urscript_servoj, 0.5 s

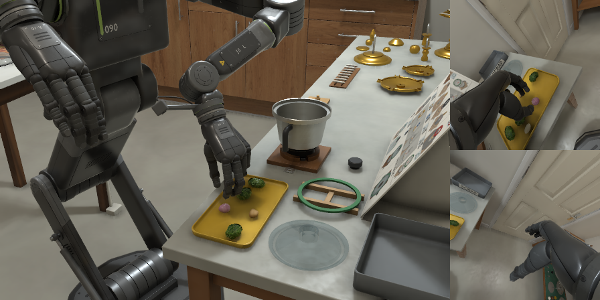R joints 51 76 -25 117 -107 86 -147, 424 -379 320, 0 0 -100, 100 0 0, 96, tips 15 -12 123, 21 106 124, 4 106 125, -13 107 122, -28 104 102. L joints 81 10 -109 102 36 -70 94, 421 -68 64, 0 0 -100, -96 27 0, 31, tips 15 -24 125, 24 -70 125, 6 -69 125, -10 -40 66, -22 -39 60. Torso joints 339. Base. Camera 991 -700 584, -59 67 -46, 76 65 -3
servoj([0.8904, 1.3254, -0.4418, 2.0496, -1.8761, 1.5072, -2.5733]) # right
rq_move(0) # right
set_thumb([0.015, -0.012, 0.123]) # right
set_index([0.021, 0.106, 0.124]) # right
set_middle([0.004, 0.106, 0.125]) # right
set_ring([-0.013, 0.107, 0.122]) # right
set_little([-0.028, 0.104, 0.102]) # right
servoj([1.4140, 0.1786, -1.9069, 1.7827, 0.6348, -1.2178, 1.6327]) # left
rq_move(173) # left
set_thumb([0.015, -0.024, 0.125]) # left
set_index([0.024, -0.070, 0.125]) # left
set_middle([0.006, -0.069, 0.125]) # left
set_ring([-0.010, -0.040, 0.066]) # left
set_little([-0.022, -0.039, 0.060]) # left
set_torso([0.339])
set_base([0.000, 0.000, 0.0000])

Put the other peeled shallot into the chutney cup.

servoj([1.3595, 0.1577, -1.9516, 1.7168, 0.5745, -1.1695, 1.6559]) # left
set_middle([0.006, -0.069, 0.126]) # left
set_ring([-0.010, -0.041, 0.066]) # left
set_little([-0.021, -0.039, 0.059]) # left
set_base([0.000, 0.000, -0.0001])
